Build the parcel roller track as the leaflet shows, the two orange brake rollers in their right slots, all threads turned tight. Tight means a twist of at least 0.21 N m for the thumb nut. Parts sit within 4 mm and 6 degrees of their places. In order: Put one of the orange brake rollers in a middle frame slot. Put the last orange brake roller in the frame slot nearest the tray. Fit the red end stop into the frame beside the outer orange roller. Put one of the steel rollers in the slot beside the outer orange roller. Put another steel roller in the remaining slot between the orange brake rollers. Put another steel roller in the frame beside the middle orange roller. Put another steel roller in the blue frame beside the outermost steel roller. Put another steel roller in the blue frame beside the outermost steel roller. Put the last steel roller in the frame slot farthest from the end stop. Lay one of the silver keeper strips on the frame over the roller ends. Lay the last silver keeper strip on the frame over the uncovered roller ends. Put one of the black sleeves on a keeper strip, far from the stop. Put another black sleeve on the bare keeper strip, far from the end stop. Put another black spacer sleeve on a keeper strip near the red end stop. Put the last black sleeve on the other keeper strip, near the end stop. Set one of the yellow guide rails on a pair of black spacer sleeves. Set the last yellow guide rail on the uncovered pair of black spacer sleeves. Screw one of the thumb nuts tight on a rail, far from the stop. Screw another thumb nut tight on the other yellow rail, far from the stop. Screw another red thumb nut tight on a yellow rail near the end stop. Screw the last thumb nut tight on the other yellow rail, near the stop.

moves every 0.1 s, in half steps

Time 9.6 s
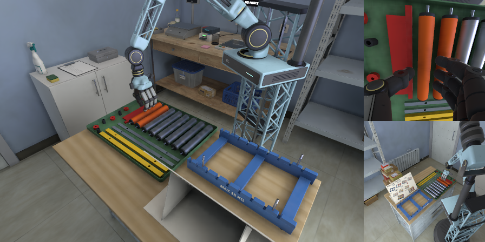C537 R444660501510599492577488437039t500468676i530530678m500530678r470530678e497499543

hold
hold
R502518500
R502536500502500500500
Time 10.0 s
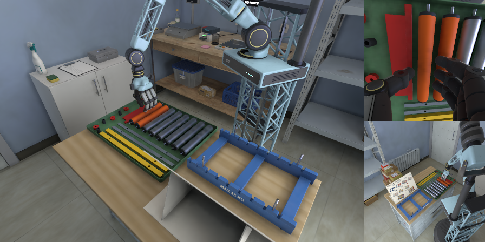C537 R445663501510599492577488437039t500468676i530530678m500530678r470530678e496500543

R500540500
R498530500
R497518503
R495506505
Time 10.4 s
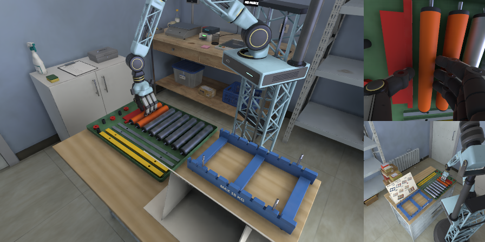C537 R444669501509599493577488437039t500468676i530530678m500530678r470530678e493504541

R498502501
R502506500
R502508499
R502510500
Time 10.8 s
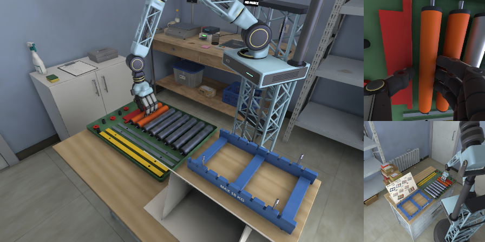C537 R444669501509599493577488437040t500468676i530531678m500531678r470531678e492505541

hold
Rt500501500i500500501m500500501r500500501
Rt500505500
Rt500508500
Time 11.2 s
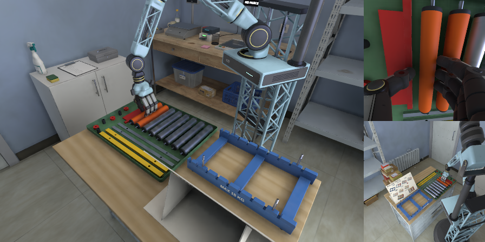C537 R444669501510599492577488437039t500470676i530532679m500532678r470532678e492505542

Rt500501500i500498500m500498500r500498500
Rt500508497i500493498m500493498r500493498
Rt500516494i500488497m500488497r500488497
Rt500524490i500484496m500484496r500484496
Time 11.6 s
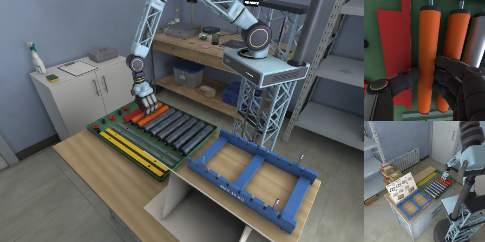C537 R445670501510599493577488437026t500479673i530528677m500528677r470528677e492505542

R497506503t500518492
Rt500520492i500484496m500484496r500484496
hold
hold
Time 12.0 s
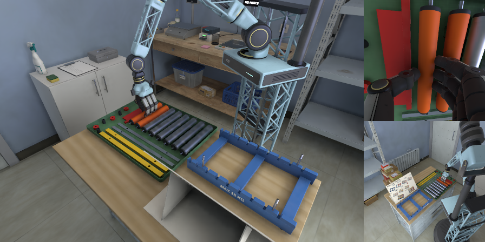C537 R445669501510599493577488437025t500479673i530528677m500528677r470528677e492505542

R497486503
R497462503
R500430502t500522490i500485496m500485496r500485496
R502406499
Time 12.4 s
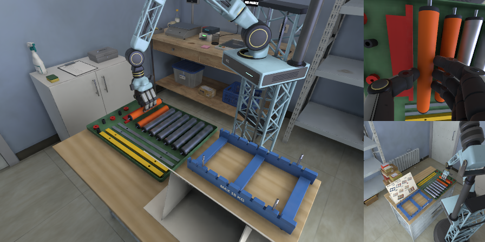C537 R444659502509599493577489437024t500478674i530525678m500525678r470525678e496500543

R506386493e559430503
R514382485
R543402461
R569432437502500500500
